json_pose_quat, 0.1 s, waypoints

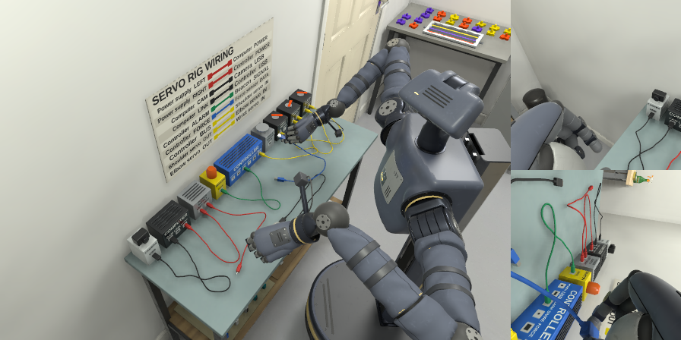R 417 -341 175, 78 -29 -55, 35 94 1, 3, tips 12 33 124, 16 57 126, 7 45 62, -10 43 56, -22 42 51. L 500 261 382, 22 -41 -88, -91 -42 -3, 9, tips 16 -30 124, 15 -64 125, 6 -43 74, -10 -40 66, -22 -39 59. Base. Camera 493 768 1172, 3 -68 -73, -100 -4 0
{"right": {"position": [0.417, -0.341, 0.175], "rotation": [0.467, 0.159, 0.866, -0.080], "gripper": 0.003, "thumb": [0.012, 0.033, 0.124], "index": [0.016, 0.057, 0.126], "middle": [0.007, 0.045, 0.062], "ring": [-0.010, 0.043, 0.056], "little": [-0.022, 0.042, 0.051]}, "left": {"position": [0.500, 0.261, 0.382], "rotation": [0.118, 0.816, -0.525, 0.211], "gripper": 0.009, "thumb": [0.016, -0.030, 0.124], "index": [0.015, -0.064, 0.125], "middle": [0.006, -0.043, 0.074], "ring": [-0.010, -0.040, 0.066], "little": [-0.022, -0.039, 0.059]}, "base": [0.000, 0.000, 0.000]}

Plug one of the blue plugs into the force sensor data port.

{"right": {"position": [0.413, -0.389, 0.094], "rotation": [0.338, 0.311, 0.881, -0.115], "gripper": 0.001, "thumb": [0.019, 0.065, 0.111], "index": [0.023, 0.025, 0.109], "middle": [0.007, 0.045, 0.063], "little": [-0.021, 0.041, 0.051]}, "left": {"position": [0.500, 0.262, 0.382], "rotation": [0.118, 0.817, -0.524, 0.211], "gripper": 0.010, "index": [0.015, -0.063, 0.125], "ring": [-0.010, -0.040, 0.065], "little": [-0.021, -0.039, 0.060]}}
